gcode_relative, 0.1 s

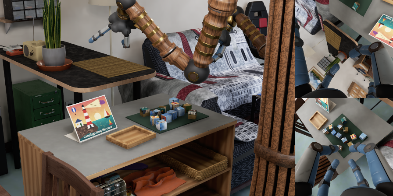R 618 -125 313, 15 57 -81, 18 -82 -54, 51, tips 0 -35 179, 35 0 179, 0 35 179, -35 0 179. L 643 375 475, 67 -30 -68, -68 11 -73, 45, tips 0 32 163, 146 0 158, 0 -32 162, -146 0 158. Base. Camera -1085 1355 857, 79 -52 -33, -54 -84 0

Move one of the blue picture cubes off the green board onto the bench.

T1 G91 G1 X0.0 Y0.0 Z0.0 A0.0 B0.0 C0.0 S51.2
T2 G91 G1 X-1.2 Y-1.7 Z2.6 A1.0 B0.2 C-0.9 S45.4
